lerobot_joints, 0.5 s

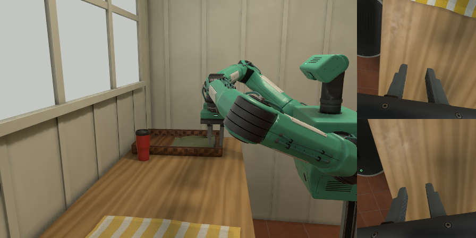R joints 131 29 -107 108 -55 84 -18, 478 -80 273, 0 0 -100, 100 0 0, 30. L joints 118 32 -91 109 117 -95 -12, 474 89 272, 0 0 -100, 100 0 0, 30. Torso joints 515. Base. Camera 439 1134 585, 16 -96 -21, -99 -16 -1
{"right_j1.pos": 131.3, "right_j2.pos": 28.9, "right_j3.pos": -106.8, "right_j4.pos": 108.3, "right_j5.pos": -55.0, "right_j6.pos": 84.3, "right_j7.pos": -18.0, "right_grip.pos": 27, "left_j1.pos": 118.2, "left_j2.pos": 32.1, "left_j3.pos": -91.0, "left_j4.pos": 109.5, "left_j5.pos": 117.0, "left_j6.pos": -95.0, "left_j7.pos": -11.7, "left_grip.pos": 28, "t1.pos": 515.1, "forward.pos": 0.0, "left.pos": 0.0, "turn_left.pos": 0.0}

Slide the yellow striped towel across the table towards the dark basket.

{"right_j1.pos": 131.3, "right_j2.pos": 29.0, "right_j3.pos": -106.8, "right_j4.pos": 108.4, "right_j5.pos": -55.1, "right_j6.pos": 84.3, "right_j7.pos": -18.1, "right_grip.pos": 27, "left_j1.pos": 118.2, "left_j2.pos": 31.9, "left_j3.pos": -91.0, "left_j4.pos": 109.4, "left_j5.pos": 117.0, "left_j6.pos": -95.0, "left_j7.pos": -11.6, "left_grip.pos": 28, "t1.pos": 515.1, "forward.pos": -1.3, "left.pos": 145.0, "turn_left.pos": 0.0}
